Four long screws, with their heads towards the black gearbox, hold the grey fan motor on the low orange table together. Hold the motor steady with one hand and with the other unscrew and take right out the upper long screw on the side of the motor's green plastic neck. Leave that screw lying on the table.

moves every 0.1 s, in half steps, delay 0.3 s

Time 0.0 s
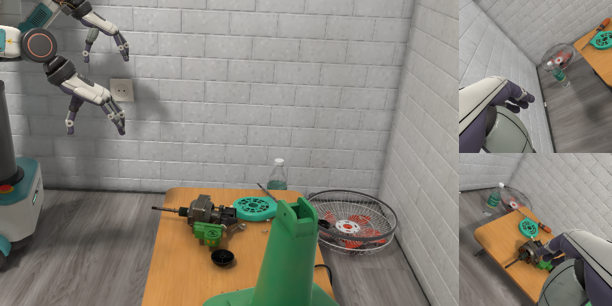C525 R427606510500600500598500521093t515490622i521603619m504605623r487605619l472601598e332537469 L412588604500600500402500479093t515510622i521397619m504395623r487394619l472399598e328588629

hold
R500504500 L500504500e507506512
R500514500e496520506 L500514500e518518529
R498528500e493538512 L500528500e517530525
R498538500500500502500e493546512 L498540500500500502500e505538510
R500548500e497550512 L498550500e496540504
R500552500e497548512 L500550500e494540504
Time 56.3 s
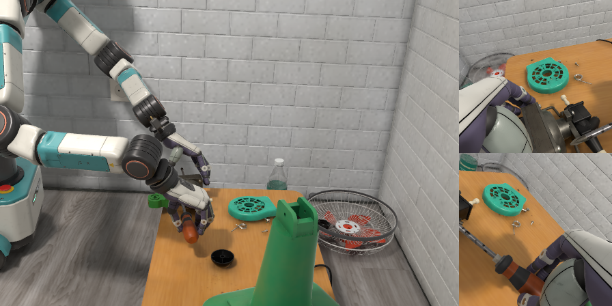C525 R483654485500600502596500528026t516524622i523565623m505566622r488564619l473562608e382603491 L477656543504588453403493478089t515504622i521400620m504400623r488400620l472402600e411596631

Lt500495500i500504501m500505500r500504500l500503501
Lt500495500i500505501m500505500r500504500
Lt500501500i500504501m500505500r500504500l500499500
Li500501500m499500500r500504500
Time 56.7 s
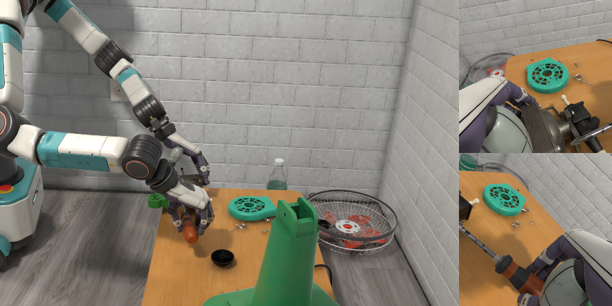C525 R483654485500600502596500528026t516524622i523565623m505566622r488564619l473562608e382603491 L477656543504588453403493478080t515499622i521402621m504406623r488405620l472406602e411596631

Rt506545475i497469488r501495499 Lt500491501i500513502m500502500r500501500l500501500
L498498500t501470498i500522502m500507500r500502500l500504502
Lt503453491i499530500m501514499r500505500l500507503
Lt504449488i499532499m500515499r500507500l500507503
Lt504450487r500507500
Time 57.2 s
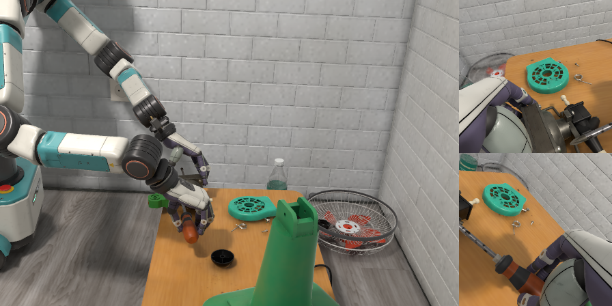C525 R483654485500600502596500528026t516524622i522565623m505566622r488564619l473562608e382603491 L477656543504588453403493478075t515498622i521408622m504408623r488409619l472408603e411596631

Lr500507500
Lt503450487
R500498500 Lr500507500
hold
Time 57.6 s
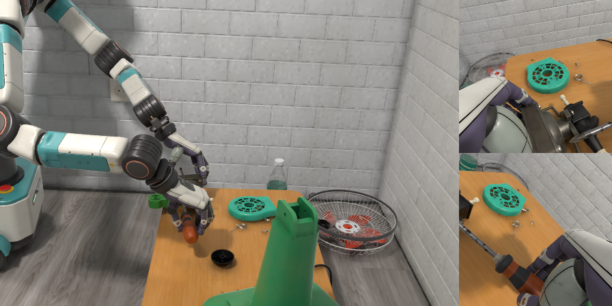C525 R483654485500600502596500528026t517524622i522565623m505566622r488564619l473562608e382603491 L477656543504588453403493478073t516497623i521409622m503410623r488411619l472415605e411596631

L498500498
L498502498
L496504498
L496506498
hold
L496506498t501450486m502514499r500507500
hold
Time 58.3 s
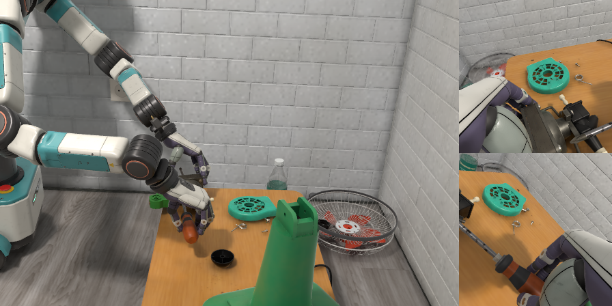C525 R483654485500600502596500528026t517524622i522565623m505566622r488564619l473562608e382603491 L478656543504588453403493478072t516497623i521409622m503410623r487411619l472415606e411596631

hold
R502498502
R504498502500498502500
R506498506500496504500
R506498508500496504500 Lt500451486
R507498510500496506500
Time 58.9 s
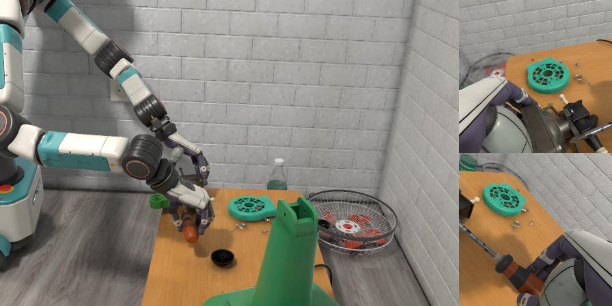C525 R484654485499600502596500529026t517524622i522565623m505566622r488564619l473562608e382603491 L478656543504588453403493478072t516497623i521409622m504410623r488411619l472415606e411596631

R507498510500496506500
R506498506500496502500
R504500504500496502500
Lt499451486
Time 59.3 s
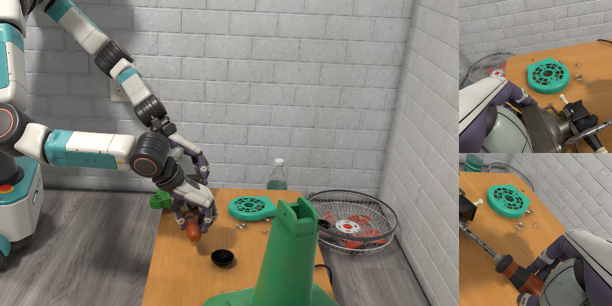C525 R485654487495600501595504532026t517524622i522565623m505566622r488564619l473562608e385602491 L478656543504588453403493478072t516496623i521409622m504409623r488411619l472415606e411596631

R500498500500500500500
hold
hold
R500500502
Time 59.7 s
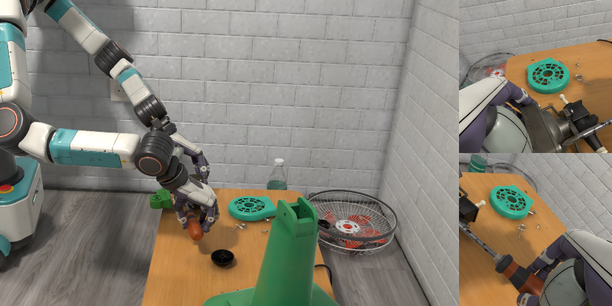C525 R486654488494600501594505534026t517524622i522565623m505566622r488564619l473562608e387601491 L478656543504588453403493478072t516496623i521408622m504409623r488411619l472415606e411596631

R500502502t504545475
hold
R498498502 Lt498451486r501508501
R498498504
R498498506
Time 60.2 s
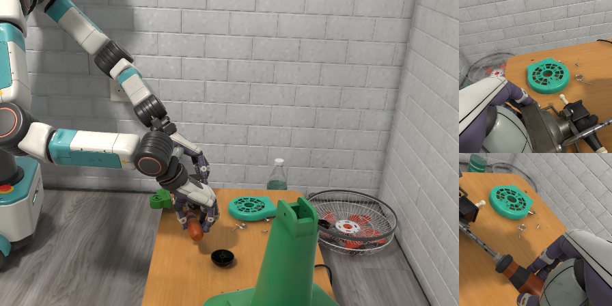C525 R486654488494600501594505533026t517524622i522565623m505566622r488564619l473562608e387601491 L478656543504588453403493478072t516496623i521408622m504409623r488411619l472415606e411596631

R500498506 Lt498451486r500506500
R498498506
hold
hold
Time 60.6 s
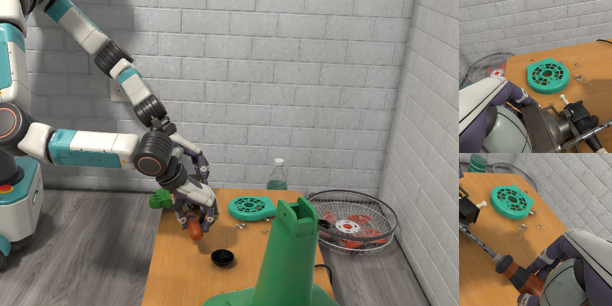C525 R485654488494600501594505533026t516524622i522565623m504566622r488564619l473562608e387602491 L478656543504588453403493478073t515496623i521408622m504409623r489410620l472415606e411596630

R500500504
hold
Lt502452486m501516498r499508501
R500498500
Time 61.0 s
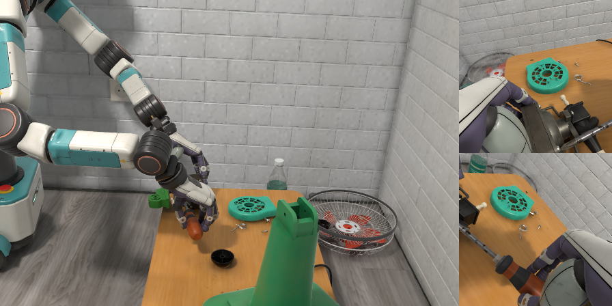C525 R485654489494600501594505533026t516524622i522565623m504566622r488564619l473562608e386602491 L478656543504588453403493479073t513496623i521408622m504409623r489409619l472415606e411596631

R502498496
R502498494
R502498494 Lt503452486r500507500
R500498496
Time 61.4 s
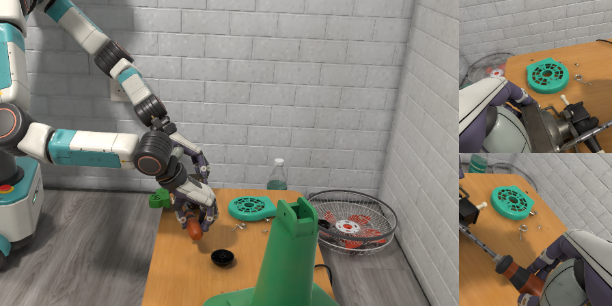C525 R485655489494600501594505533026t516524622i522565623m504566622r488565619l473562608e387602491 L478656543504588453403493479073t513496623i521408622m504409623r488409620l472415606e411596631

hold
hold
hold
R500498502498502500500
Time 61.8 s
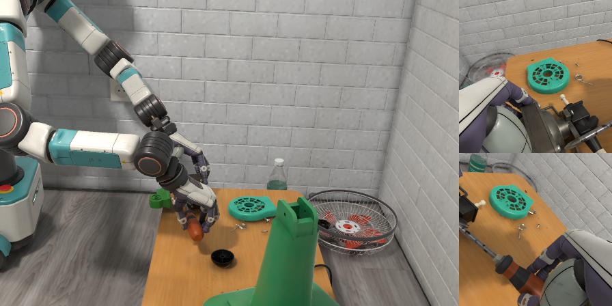C525 R486654488494600501594505533026t516524622i522565623m504566622r488565619l473562608e387601491 L478656543504588453403493478073t515496623i521408622m504409623r488410620l472415606e411596631

R500496504498504500500
hold
R500498502
R500498502
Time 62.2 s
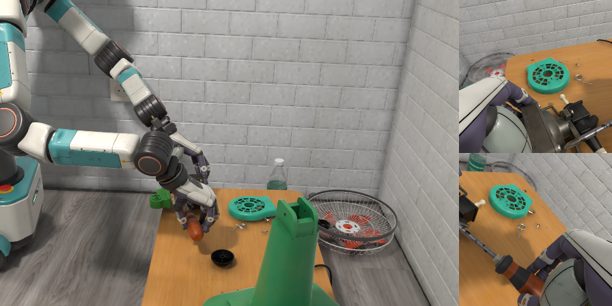C525 R486654488494600500595505532026t516524622i522565623m504566622r488565619l473562608e386602491 L478656543504588453403493478073t515496623i521408622m504409623r488410620l472415606e411596631

hold
hold
hold
hold
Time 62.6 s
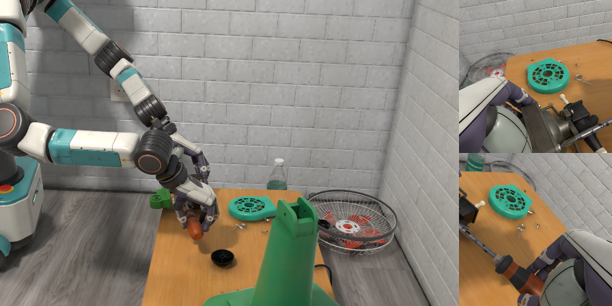C525 R486654488494600500595505532026t516524622i522565623m504566622r488565619l473562608e386602491 L478656543504588453403493478073t516496623i521408622m504409623r488410620l472415606e411596631

hold
hold
R500498502
Rt506545475i498468488m500490497r501494498
hold
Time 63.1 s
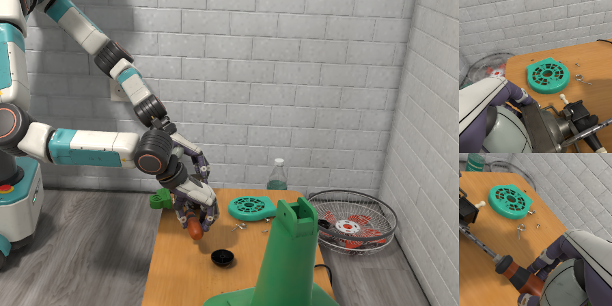C525 R486654488494600500595505532026t516524622i522565623m504566622r488565619l473562608e386602491 L478656543504588453403493478073t516496623i521408622m504409623r488410620l472415606e411596631

hold
R498498504i499469489 L494508498
R498498506 L494510498
R500500508
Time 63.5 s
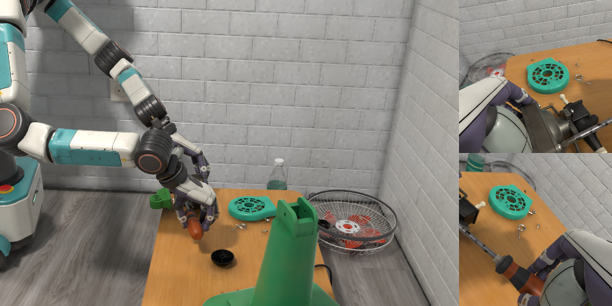C525 R486654489494600500595505532026t516524622i521565623m504566622r489564619l473562608e386602491 L478656543504588453403493478073t516496623i521408622m504409623r488410620l472415606e411596631

R497500510
R497500510502500494500
R496500508505500488500t507546475m501490496r500495499 Lt500452486m501516499r500508501
R496500506507500484500
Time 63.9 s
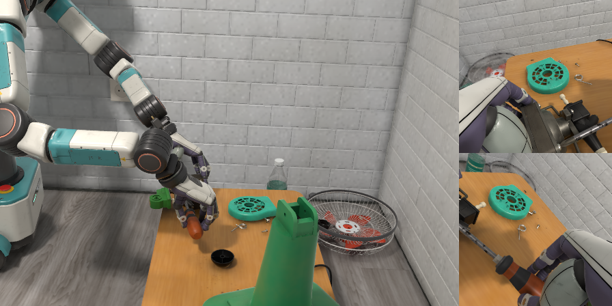C525 R485654489495600500595505532026t515524622i521565623m504566622r489564619l473562608e386602491 L478656543504588453403493479073t516496623i521408622m505409623r488410620l472415606e411596631

R496500506507500480500
R494500506507498476500e465524518 Lt502453486r499507500
R494500506507498472500 L494512498500498500500
R494500504510500470500
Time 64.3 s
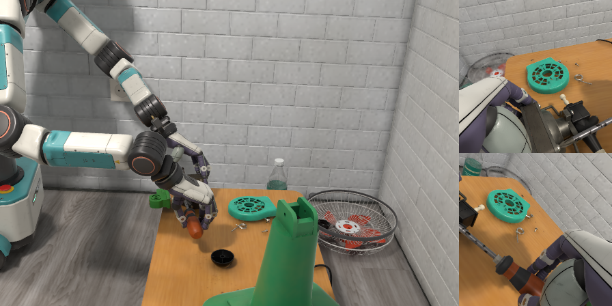C525 R485654489502600502595497531026t515524622i521565623m505566622r489564619l473562608e382604492 L478656543504588453403493479073t514496623i521408622m505408623r488409620l472415606e411596631

R494500504510500468500 Lt504453487r499509501
R494500504510498468500 L494512498
R494502504510498468500t508542478i499468487m500487496r500495499l500497500
R494502504510500468500t507537483i498470489m500489497l500495500
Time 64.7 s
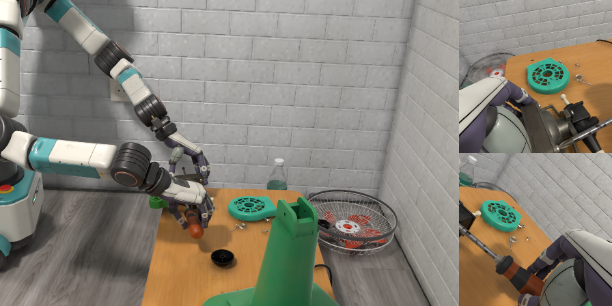C525 R485653490524597508592475531023t515527621i521564623m505565622r489563619l473562608e373609497 L478656543504588453403493478073t514495623i521408622m505408623r488408619l472415606e411596631

R494502502510500468500t507532487i499474491m500491497r500496499
R494502502510500466500t507527490i500478493m500492497
R494502502510500466500t506522493i498482495m500495498
R494502504510500466500t505516496i497486496m500496499r500498499
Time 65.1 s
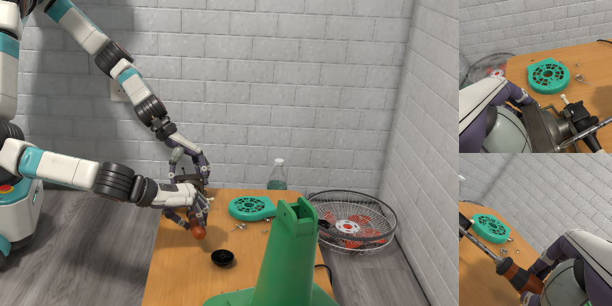C525 R485653490543589513585455529022t514528621i520564623m505565623r488563620l472559608e370613503 L478656543504588453403493478073t514496623i521408622m505408623r488409620l472415606e411596631

R496502502510500468500t505511498i499490498m500498500r499500500
R498502502507500474500 Lt504453486m500516499r499507500
R498502500505500480500t499505499i501497499m499499500l500499500
R498502500503500488500t498504499i500497499m500497499l500498500
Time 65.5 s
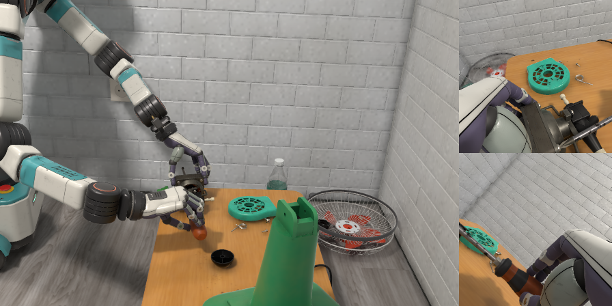C525 R484653490563576519571435525022t514526622i521562623m505563622r488561619l473557607e371618512 L478656543504588453403493478073t515496623i521408622m505408623r488409620l472415606e411596631

Rt497497503i500499500m500498501r500498500l500497500
Rt498499502m500497501r500496500 Lt501453486r500507500
Rt499500502m500497501r500496500
Rt499504500m500495500r500496500 L500500500
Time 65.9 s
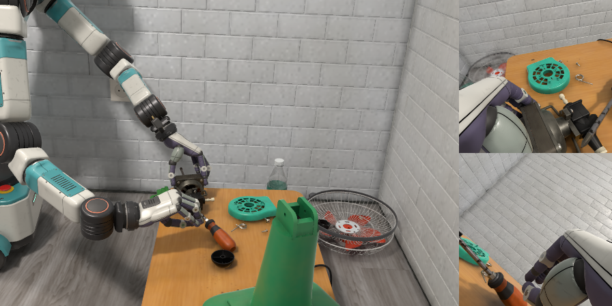C525 R484653490574564521560423522002t517539620i521552620m504560622r487562619l472556607e374620517 L478656543504588453403493478073t517496623i521408622m504409623r488410620l472415606e411596631

Rt500505500m500495500r500496500
Rt500505500m500495500r500496500
Rt501507497i500496499m500498499r500495500
Rt503524488i499487495m500493497 Lt500452486r500508501
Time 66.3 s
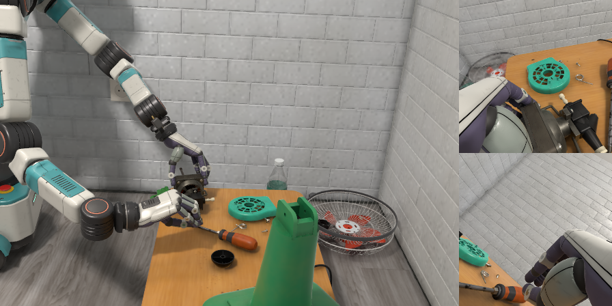C525 R484653490573564522560424522001t515538622i521552620m504557623r487558619l472554607e374620517 L478656543504588453403492478073t517496623i521408622m504409623r488410620l472415606e411596631

Rt504527485i499485493m500493496
Rt503517492i499491496m500496498
Rt503508496i500494498m500499500 Lt499452486r500506500
R500496502500500502500t502501498i501500500m500505501r500505501l499504501
